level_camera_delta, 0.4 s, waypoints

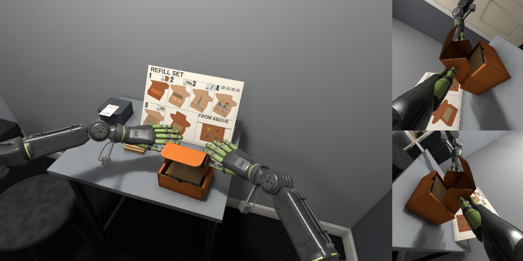R 134 620 514, -3 84 54, -76 -37 54, 31, tips 53 105 74, 28 147 91, 4 154 102, -18 144 98, -40 123 85. L -127 620 609, 37 84 39, -92 38 7, 29, tips 52 -105 74, 27 -144 96, 4 -153 102, -18 -145 97, -40 -123 85. Base. Camera 1506, 2 65 76, 100 -3 0

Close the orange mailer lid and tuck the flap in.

R503509498515496489499t501500500i500499503m500499501r501499501 L497510499519505500499t503501500i502502501m500500501r500499500l500499499 B500500500
